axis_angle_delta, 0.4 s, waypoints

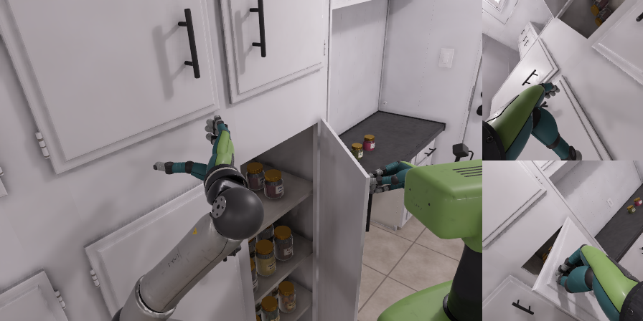R 445 -96 257, 32 93 -19, 95 -33 0, 0, tips 15 41 124, 21 51 126, 4 49 125, -12 51 122, -27 53 109. L 404 350 461, 76 63 14, -63 77 -2, 96, tips 16 23 117, 21 -117 117, 4 -118 119, -12 -118 115, -28 -115 94. Camera -210 387 742, 86 -20 -47, -27 -96 -9

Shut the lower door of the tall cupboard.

right position: 3.0 9.7 0.2; rotation: 0.03 -0.03 -1.00 13.6; gripper: 0.0; thumb: 0.1 0.3 -0.1; index: -0.1 -0.3 -0.1; middle: 0.0 -0.1 -0.1; little: 0.0 0.0 0.0
left position: 0.0 0.0 0.0; rotation: 0.04 -0.13 -0.99 0.1; thumb: 0.0 0.0 0.0; index: 0.0 0.0 0.0; middle: 0.0 0.0 0.0; ring: 0.0 0.0 0.0; little: 0.0 0.0 0.0
